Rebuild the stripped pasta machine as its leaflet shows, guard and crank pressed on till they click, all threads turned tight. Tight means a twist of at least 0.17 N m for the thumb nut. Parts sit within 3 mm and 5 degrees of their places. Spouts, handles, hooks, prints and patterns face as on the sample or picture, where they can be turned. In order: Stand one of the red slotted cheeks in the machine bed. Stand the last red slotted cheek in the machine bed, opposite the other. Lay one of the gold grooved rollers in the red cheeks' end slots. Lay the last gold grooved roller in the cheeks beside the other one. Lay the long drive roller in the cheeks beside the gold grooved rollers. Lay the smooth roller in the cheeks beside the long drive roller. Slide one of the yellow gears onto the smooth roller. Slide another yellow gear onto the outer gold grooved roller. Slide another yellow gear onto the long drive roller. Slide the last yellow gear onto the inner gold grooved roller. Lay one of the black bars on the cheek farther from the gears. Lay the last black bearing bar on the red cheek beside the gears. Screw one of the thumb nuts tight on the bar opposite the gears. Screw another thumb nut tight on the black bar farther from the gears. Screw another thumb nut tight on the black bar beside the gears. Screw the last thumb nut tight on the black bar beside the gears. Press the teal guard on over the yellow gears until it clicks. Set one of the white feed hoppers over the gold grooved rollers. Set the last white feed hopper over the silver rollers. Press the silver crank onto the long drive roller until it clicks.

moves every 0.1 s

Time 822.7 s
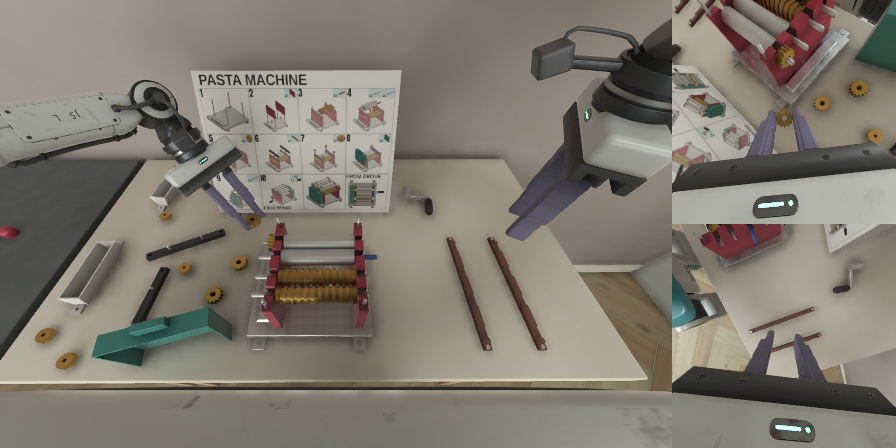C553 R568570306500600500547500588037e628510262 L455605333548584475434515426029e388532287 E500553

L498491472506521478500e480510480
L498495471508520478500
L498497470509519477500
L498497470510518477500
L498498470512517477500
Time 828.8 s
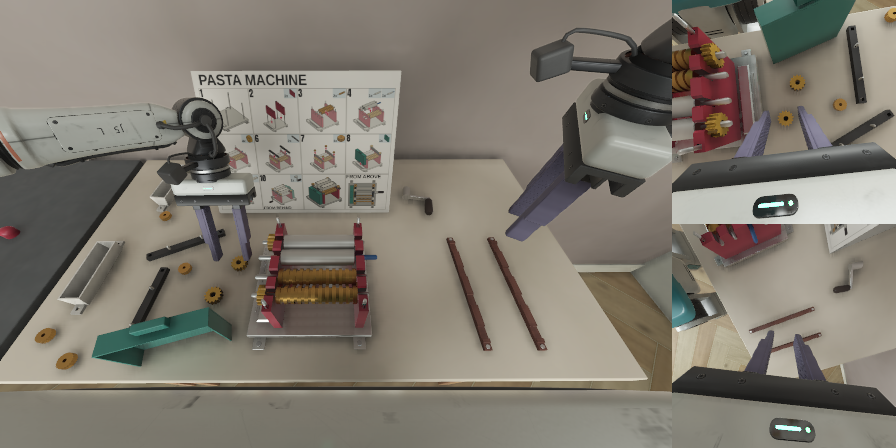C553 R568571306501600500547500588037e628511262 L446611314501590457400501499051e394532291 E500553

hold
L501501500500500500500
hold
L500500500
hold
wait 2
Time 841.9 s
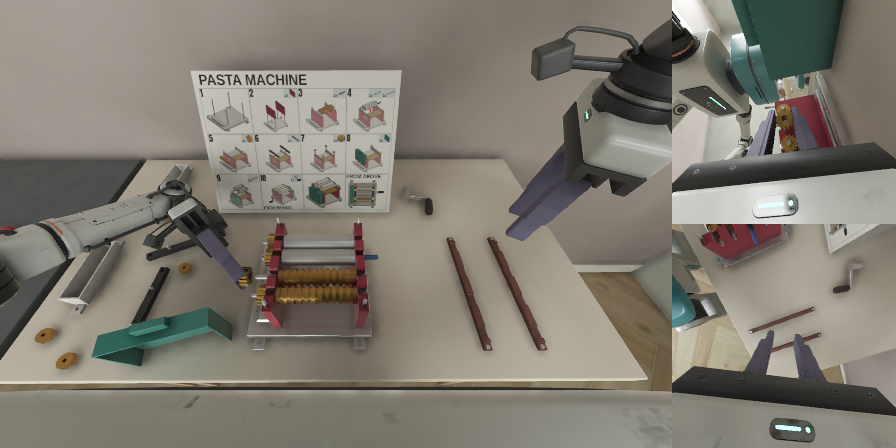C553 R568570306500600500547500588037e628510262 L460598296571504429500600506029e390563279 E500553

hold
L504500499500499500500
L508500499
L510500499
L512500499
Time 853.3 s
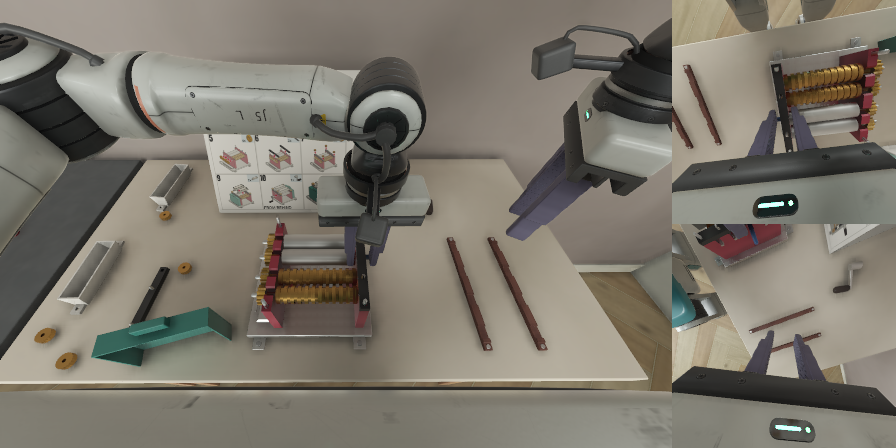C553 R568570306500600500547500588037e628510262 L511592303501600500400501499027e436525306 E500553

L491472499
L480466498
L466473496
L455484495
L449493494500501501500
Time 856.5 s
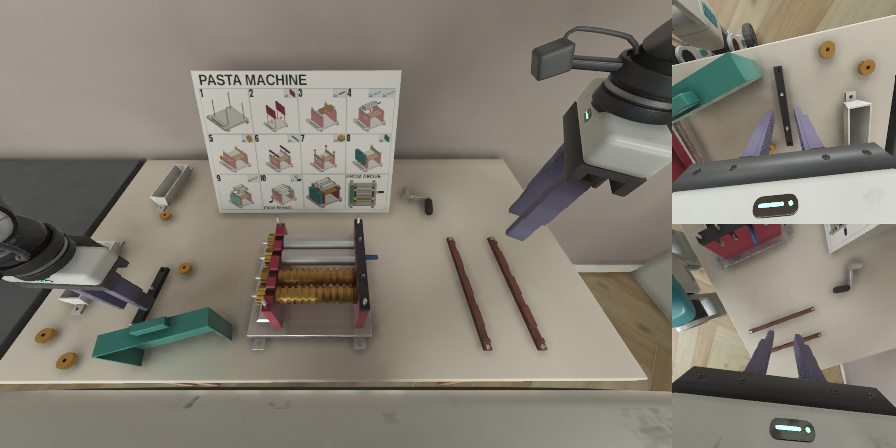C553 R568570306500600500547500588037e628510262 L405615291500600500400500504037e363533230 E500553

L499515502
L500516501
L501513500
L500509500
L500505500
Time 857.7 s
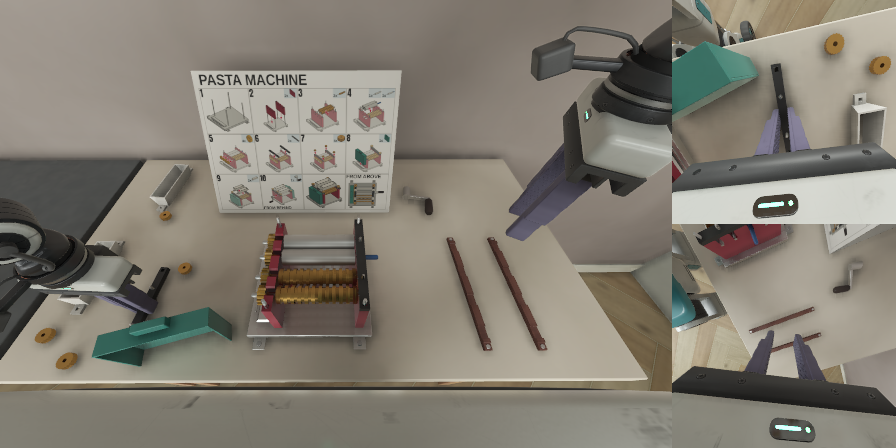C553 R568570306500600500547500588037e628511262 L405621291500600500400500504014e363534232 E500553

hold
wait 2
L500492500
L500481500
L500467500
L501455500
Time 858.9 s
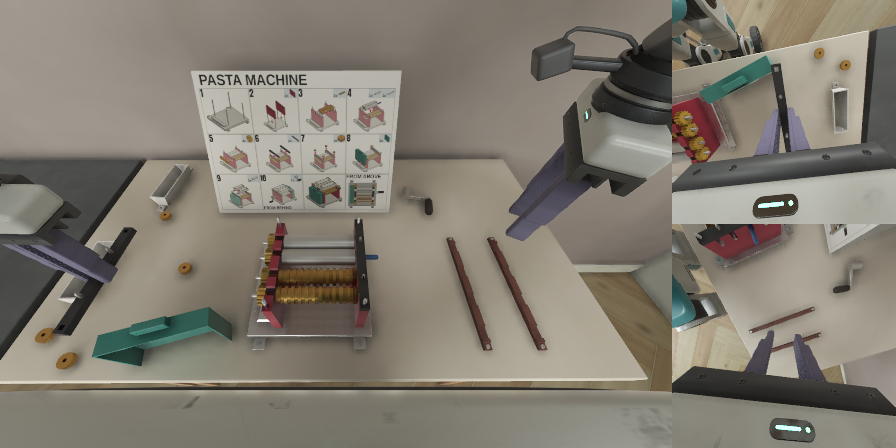C553 R568570306501600500547500588037e628510262 L410585292500600501400500503014e363531235 E500553

Re500500500 L543477507499499500500e508492548
L550487508500499500500e513490553
L552492509e518490554
L554495509e523490554
L553495509500499499500e529489553
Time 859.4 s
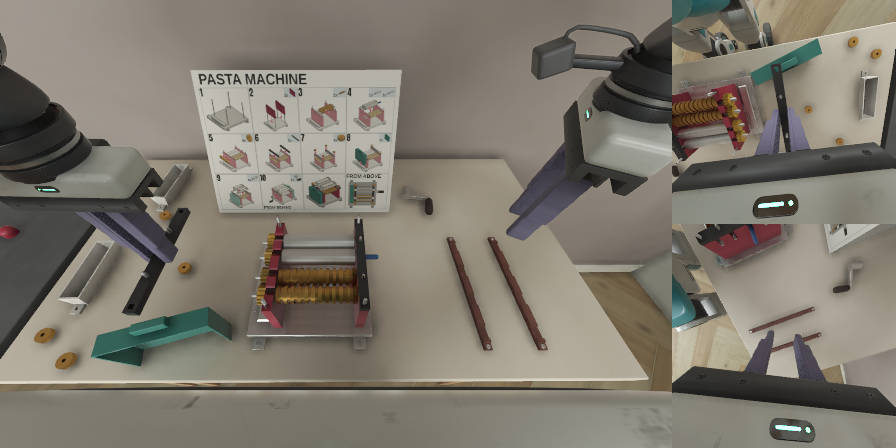C553 R568570306501600500547500588037e628510262 L439577297499600500400499502014e371526263 E500553

L553495508e533489550
L553495508500499499500e537488546
L553496509
L551498509
L543508507501499499500
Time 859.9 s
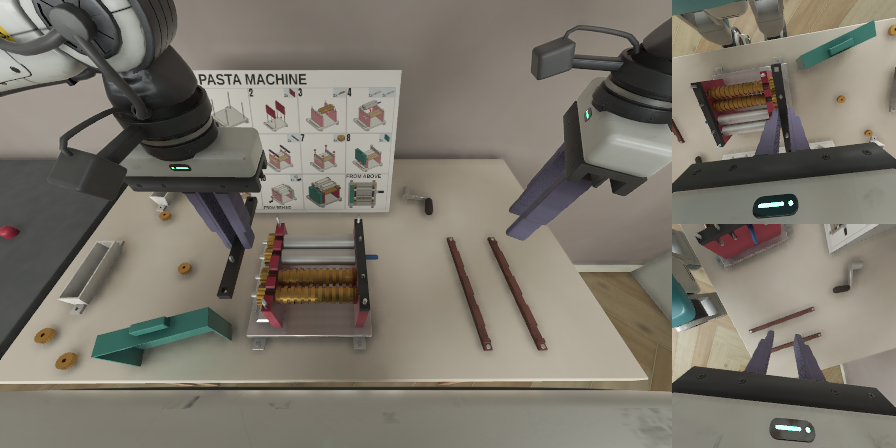C553 R568570306501600500547500588037e628510262 L467576302499600500400499500014e392521289 E500553

L531519505
L516521502
L505516501
L501508500
L500502500
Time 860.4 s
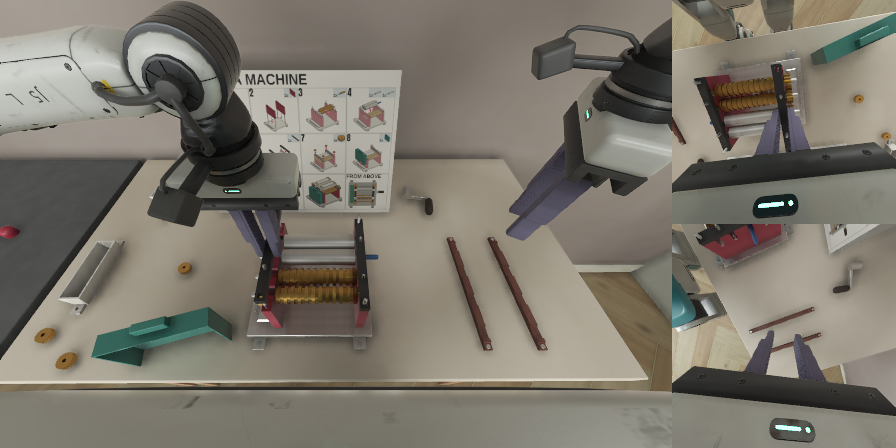C553 R568570306501600500547500588037e628510262 L474584303500600500400500499014e399524294 E500553

hold
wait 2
L499503500
L499507501
L499509500
L499510500
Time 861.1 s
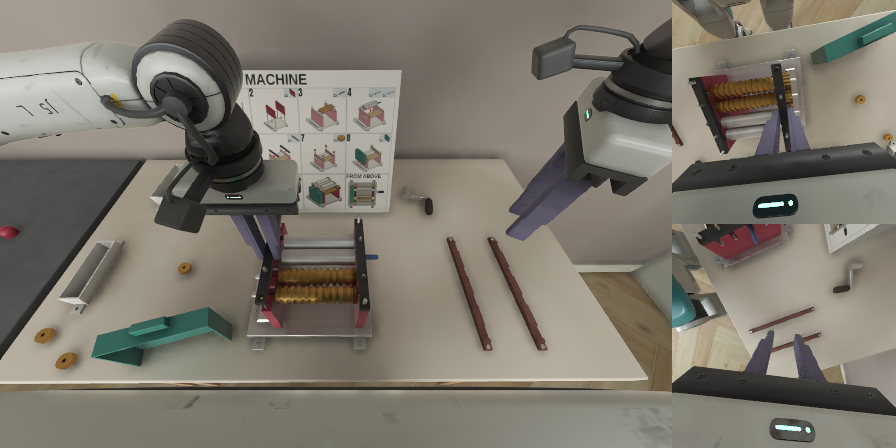C553 R568570306500600500547500588037e628510262 L473587303500600500400500499014e399525294 E500553

L500512500
L501514500
L500513500
L500510499
hold
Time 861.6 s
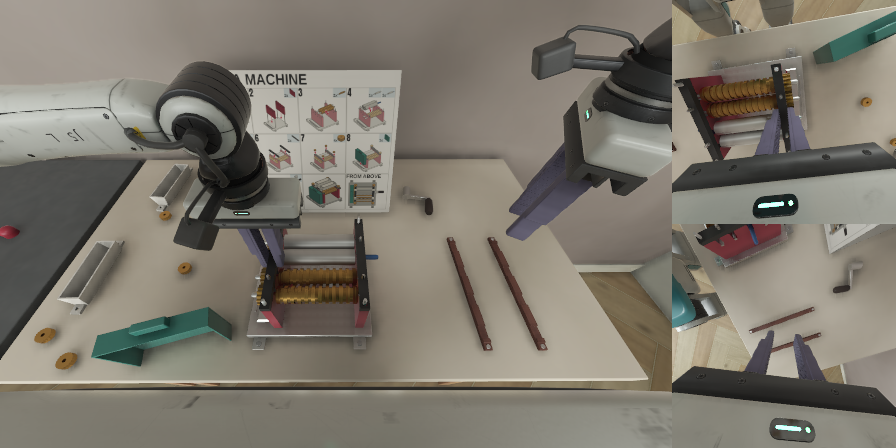C553 R568570306500600500547500588037e628510262 L473593303500600500400500499014e399529294 E500553

hold
L500501500499500500513
hold
hold
hold
hold
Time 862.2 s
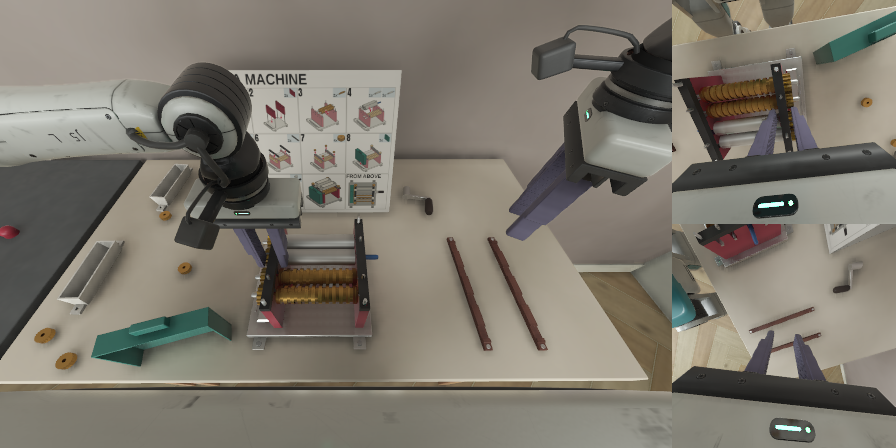C553 R568570306500600500547500588037e628510262 L473593303500600500400500499027e399529294 E500553

hold
L500492500
L498482501500500500518
L489473503
L476471505
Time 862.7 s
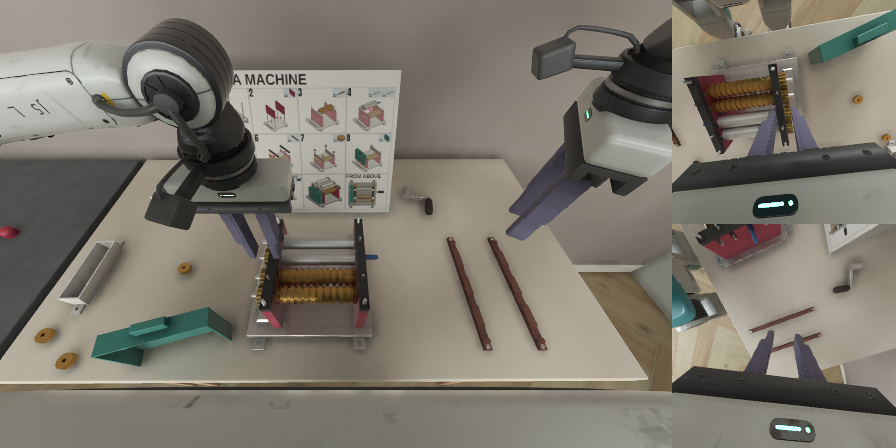C553 R568570306500600500547500588037e627510262 L470584304500600500400500499028e397526293 E500553

L462483507
L452500508
L448510506
L447513503e463509459
L448514497e467506456
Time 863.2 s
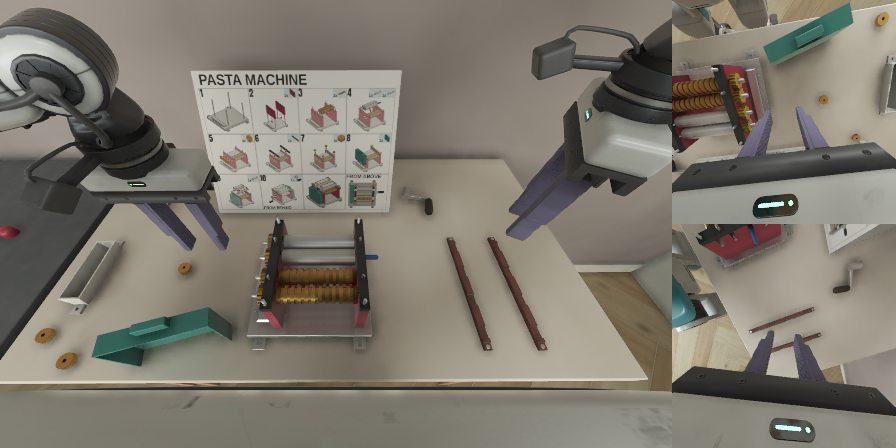C553 R568570306500600500547500588037e628511262 L443586306501600500400501499045e378528275 E500553

L449514492
L450514487
L451513482
L452512478
L454512475
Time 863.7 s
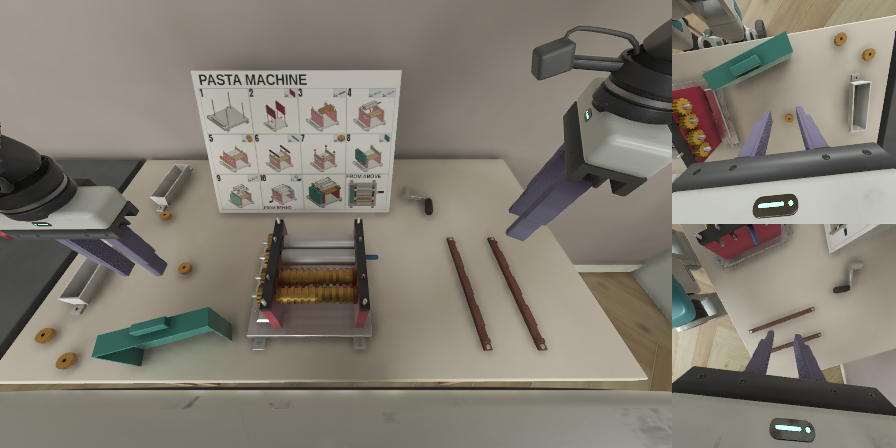C553 R568570306500600500547500588037e628511262 L416593297501600500400501499045e365532246 E500553

L456512472
L457511469
L459511466
L461511465e507499441
L462513465e512500445
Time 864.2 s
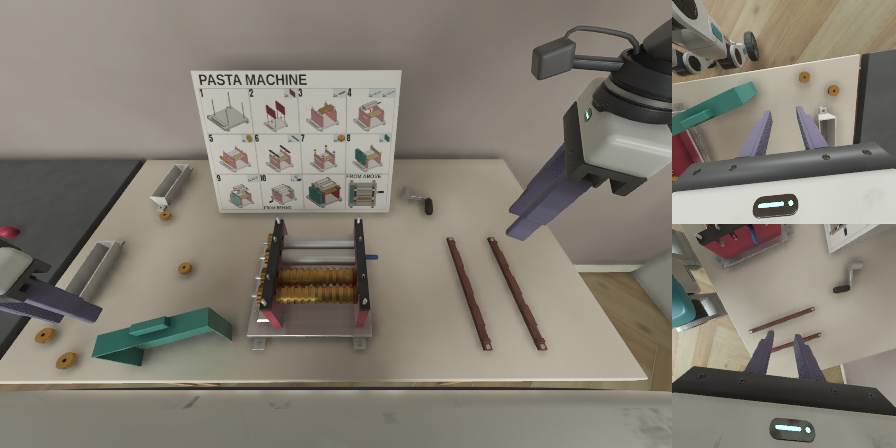C553 R568570306500600500547500588037e628511262 L394600279501600500400501499045e364532213 E500553

L464517466e515499449
L471522471e514499461
L478525479
L487522489
L495516495
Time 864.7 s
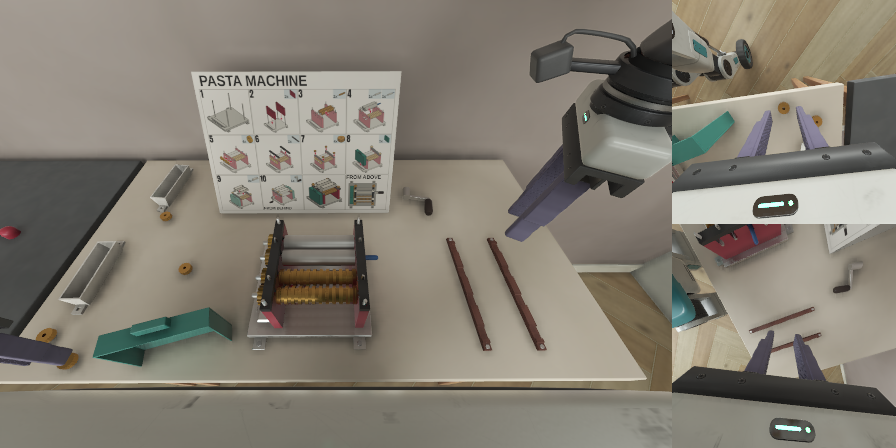C553 R568571306500600500547500588037e628511262 L382612268501600500400501499045e371531194 E500553

L499508498
hold
hold
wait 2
L501505501
L501510501
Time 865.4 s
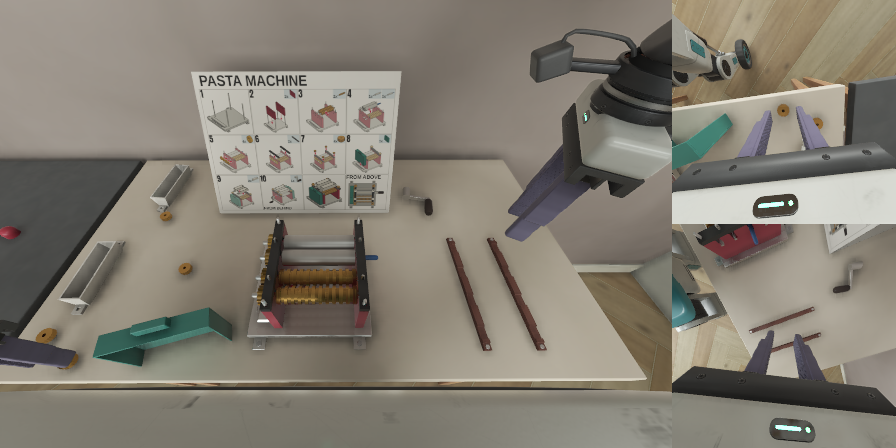C553 R568571306500600500547500588037e628511262 L382614267500600500400500499045e370531195 E500553

L501514501
L501515501
L500513501
L499509500
L500504500
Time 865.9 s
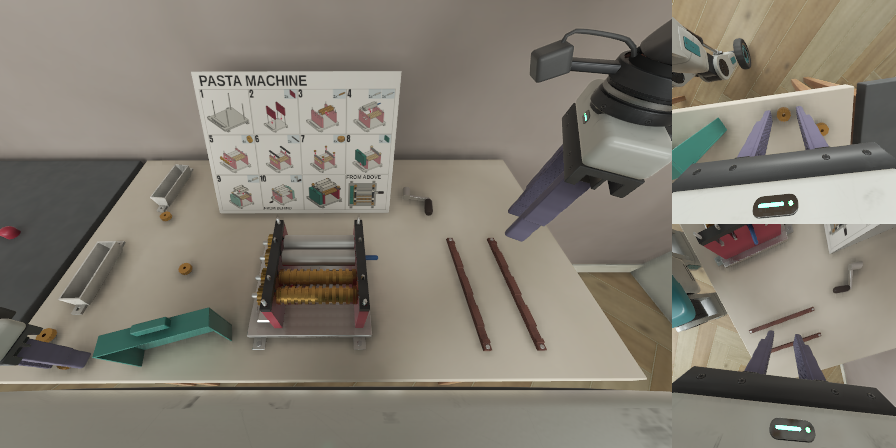C553 R568571306501600500547500588037e628511262 L382621268500600500400500499045e369530197 E500553

hold
hold
L500500500500500501460
L500500500500500501460
L500500500500500500460
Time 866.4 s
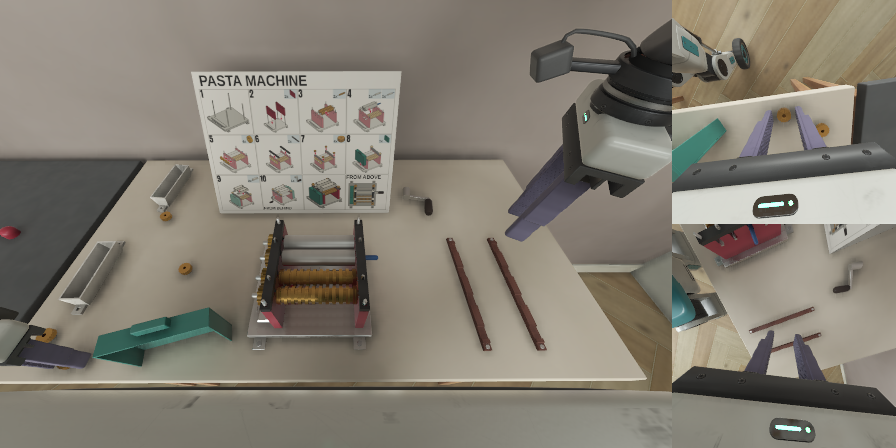C553 R568571306500600500547500588037e628511262 L382621268499600500400499499031e369530198 E500553

L500500500500500500460
L500500500500500500476
hold
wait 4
L500492500
L500482500e503503493
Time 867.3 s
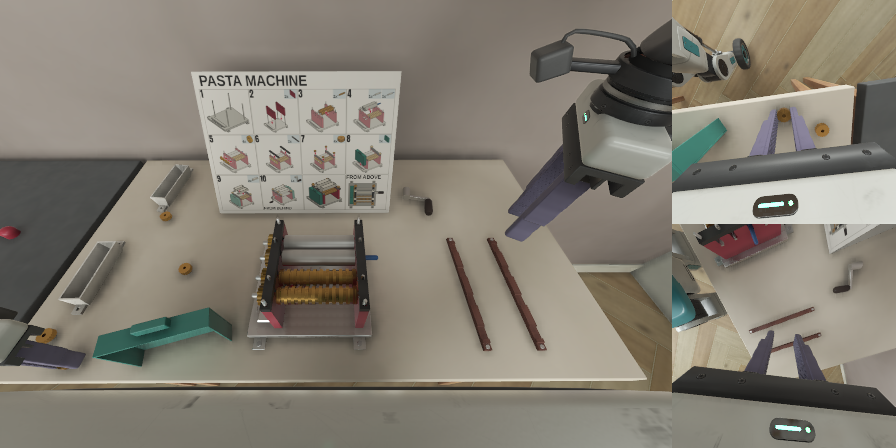C553 R568571306501600500547500588037e628511262 L382620268500600500400500499024e369530197 E500553

L503469501500499500500e504504492
Re500501500 L508458503500497500500e502503496
L518455508500494500500e497503507
Re499498500 L527458512500490500500e492503519
L535465515499488500500e486503531
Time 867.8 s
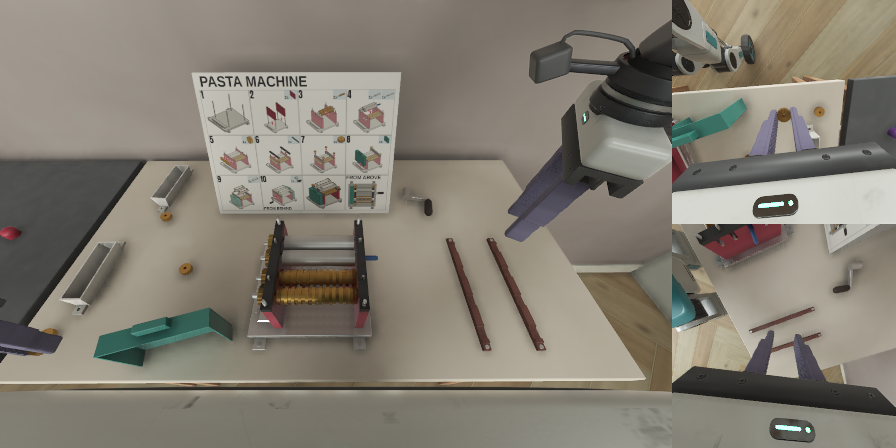C553 R568571306501600500547500588037e628510262 L389599271499600501400499490024e369532198 E500553

L541472516499486499500
L544476519500486499500
L546481520500486499500
L547483520500486499500
L547485520500486499500
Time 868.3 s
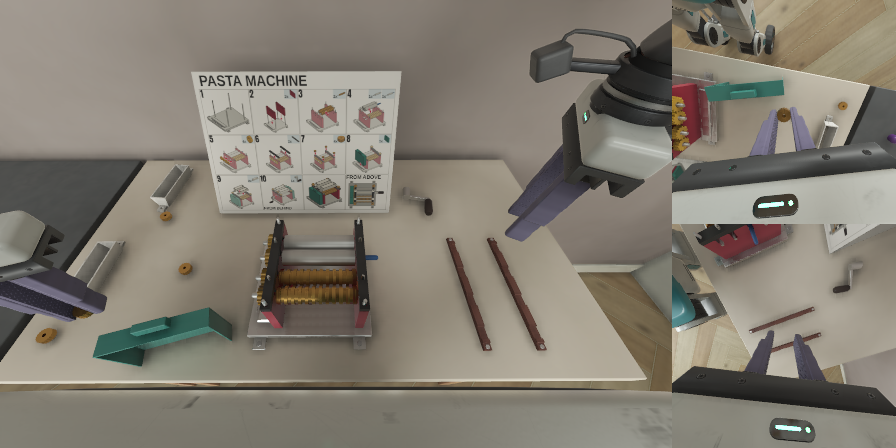C553 R568571306501600500547500588037e628510262 L413586281499600500406499465024e363532227 E500553

L547486520500485499500
L547486520500485499500
L548487520500486499500
L549488521500486499500
L548490521500485500500e531489558
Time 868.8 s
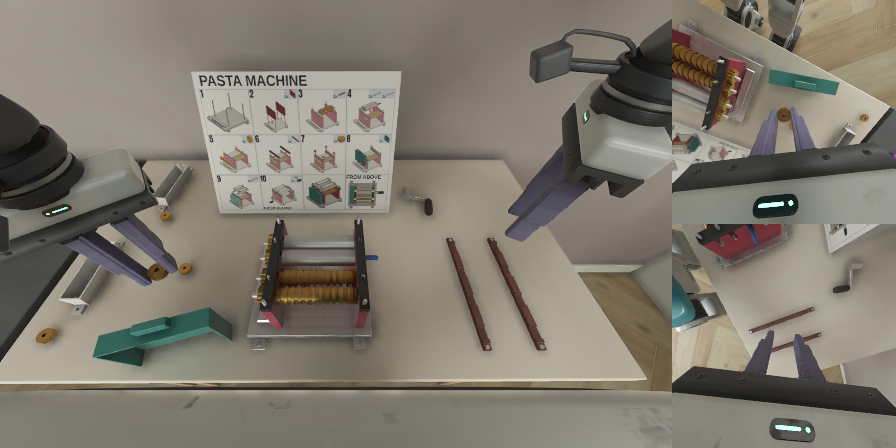C553 R568571306501600500547500588037e628510262 L439579292500600499419499441024e372528265 E500553

L548491520501486500500e535485551
L549491520501486499500
L549493520500486499500
L549495521500486499500
L549495521501486499500
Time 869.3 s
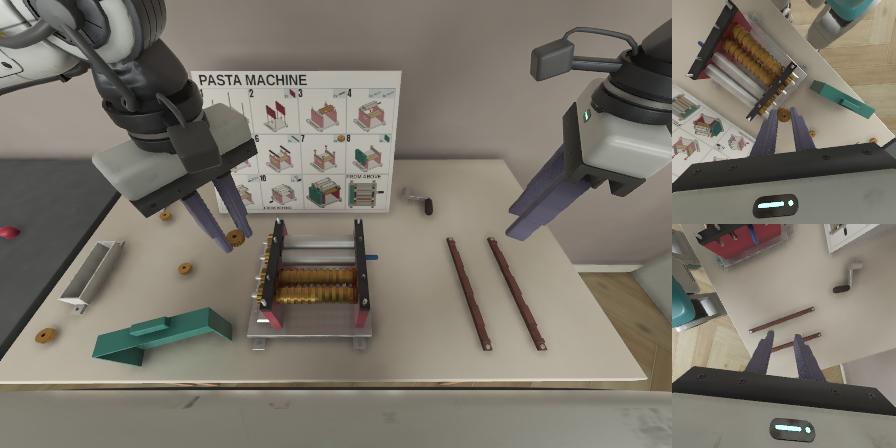C553 R568571306501600500547500588037e628510262 L466574303499600499438499422024e394522290 E500553

L549496521501486499500
L549498521501486499500
L549499521501486500500
L548501521501486500500
L548504521501487499500
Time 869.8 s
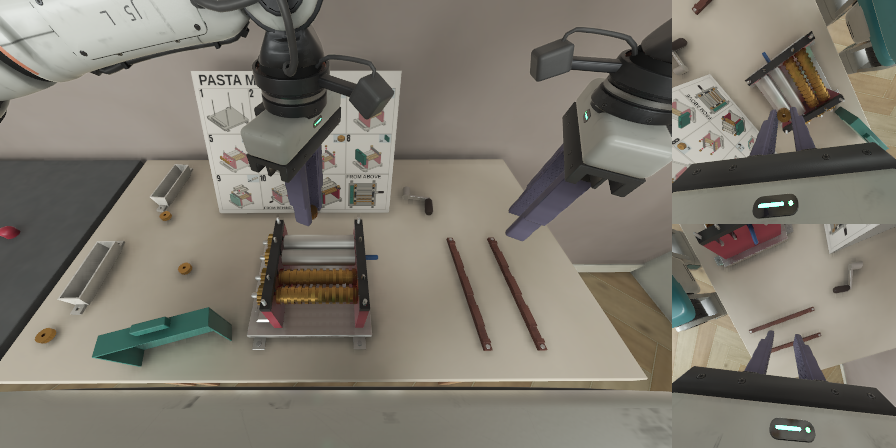C553 R568571306501600500547500588037e628510262 L490573313499600499458499409024e420518302 E500553

L546508520501488499500
L539515517501491499500
L530521513501495499500
L517520508
L506515504500499499500
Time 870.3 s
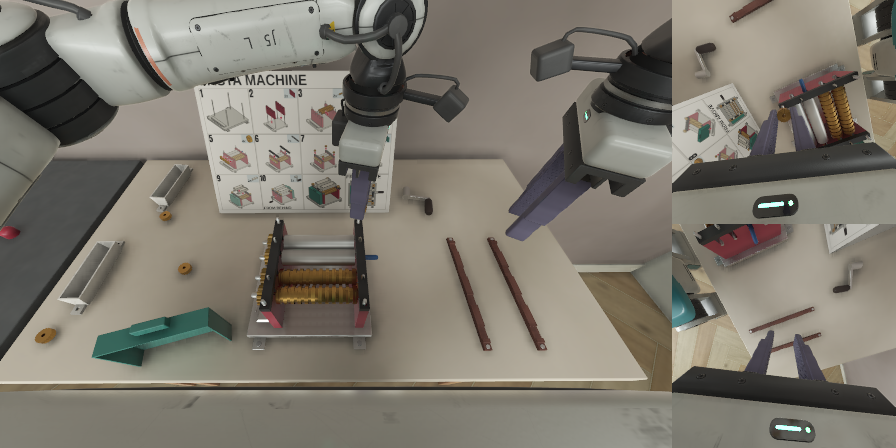C553 R568571306501600500547500588037e627510262 L511581322499600500474499403024e438521305 E500553

L501508501
hold
hold
hold
hold
L499503500
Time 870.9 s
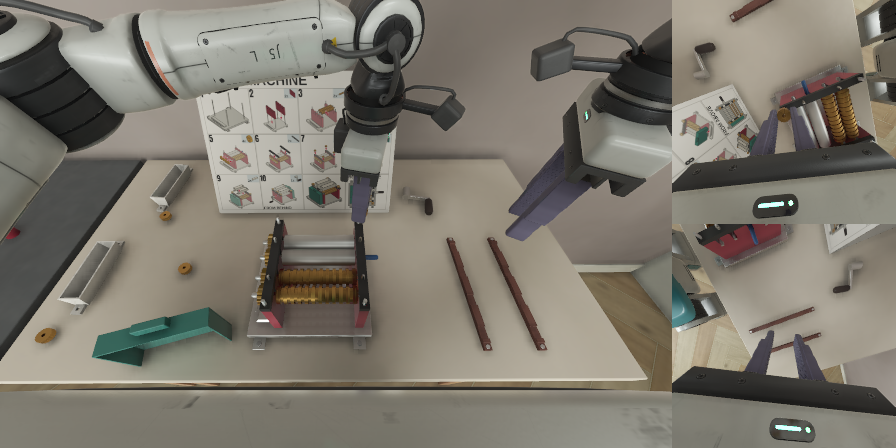C553 R568571306500600500547500588037e628510262 L512583322500600500475500403024e438522306 E500553

L498506500
L499509500
L500509500
L500509500
L500507500
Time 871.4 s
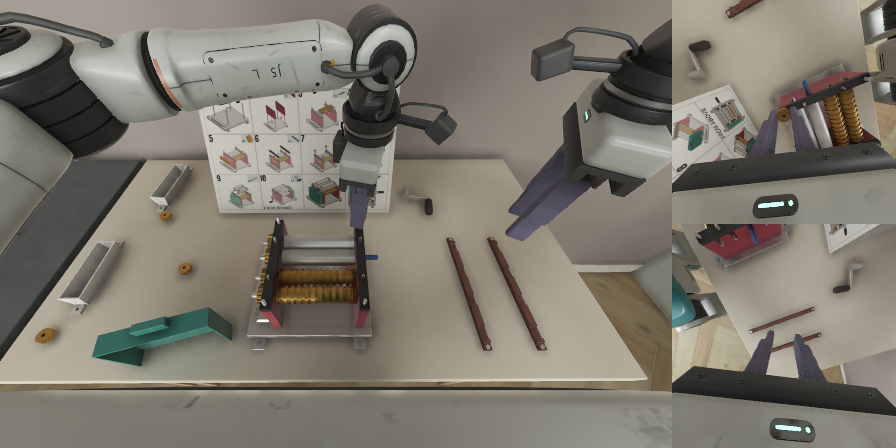C553 R568571306500600500547500588037e628510262 L511588322500600499475499403024e438524306 E500553

L500504500
hold
L500501500
hold
L500501500500504500500
L500501500501524500500
L500501500501546500500
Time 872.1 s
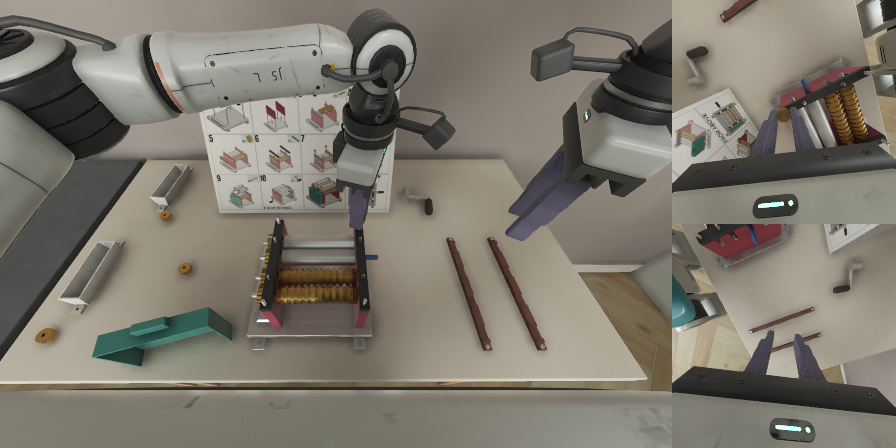C553 R568571306500600500547500588037e628510262 L511589323500600500460500408024e438525306 E500553

L500501500500556500500
L500501500500557500500
L500501500500558500500
L500501500500558500500
L500501500500558500500
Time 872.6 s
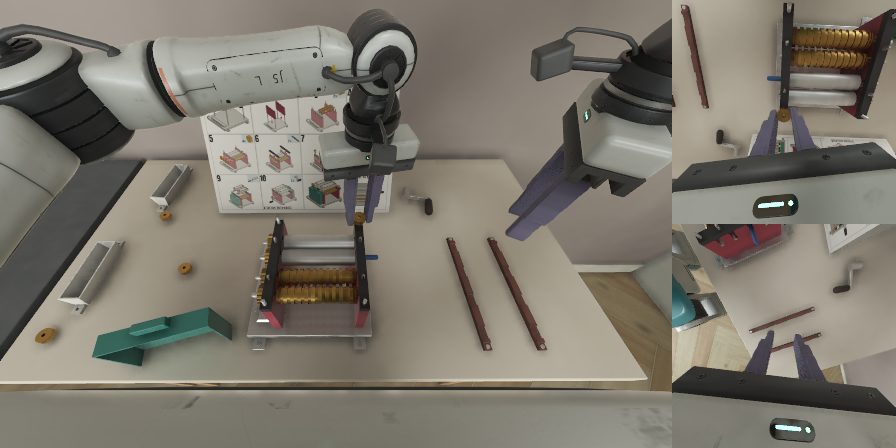C553 R568571306500600500547500588037e628510262 L511589323500600500400500491024e438526306 E500553

L500501500500558500500
L500501500500557500500
L500501500500557500500
L500501500500558500500
L500501500500558500500
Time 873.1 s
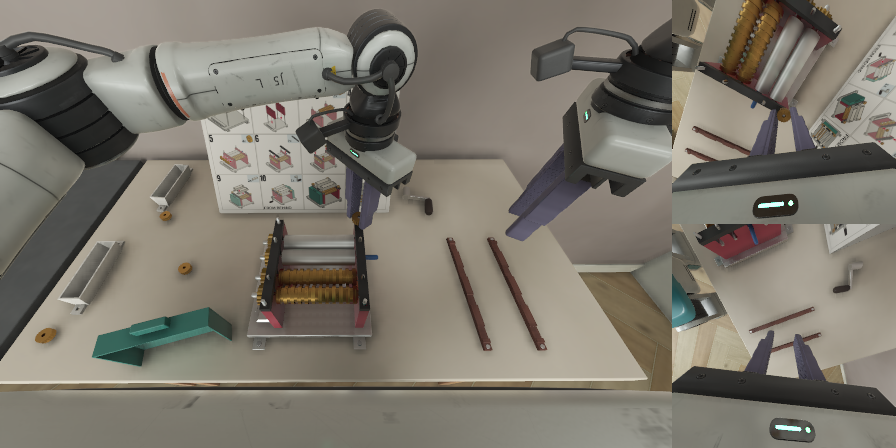C553 R568571306500600500547500588037e628510262 L511589323500600500446500584024e438527306 E500553

L500501500500557500500
L500501500500557500500
L500501500500558500500
L500501500500558500500
L500501500500558500500
